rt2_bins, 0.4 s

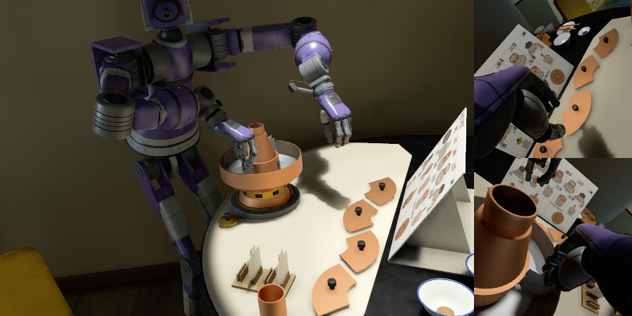R 387 -40 195, 8 1 -100, 95 30 8, 0, tips 15 38 125, 25 53 126, 6 54 126, -10 43 55. L 560 162 217, 0 0 -100, -96 29 0, 29, tips 15 -25 124, 24 -69 125, 6 -69 125, -10 -40 66. Base. Camera 1248 -812 712, -70 60 -40, 69 71 -14

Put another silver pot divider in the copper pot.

0 128 128 128 128 128 128 227 128 123 128 128 134 128 128 133 128 128 127 130 128 128 128 128 128 128 178 128 128 128 128 128 128 128 128 128 128 128 128 128 128 128
